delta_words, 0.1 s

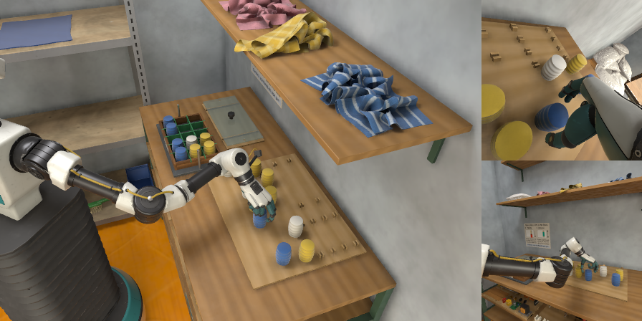R 71 1038 929, 0 100 0, 76 0 -65, 68, tips 15 5 125, 23 89 126, 6 87 125, -10 40 66, -22 39 59. Base. Camera 1116, 0 65 76, 100 0 0

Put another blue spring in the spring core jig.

R down 13 away 1 tipaway 0 close 7t499503500i500497500m500495500r500500500l500500500 B500500500
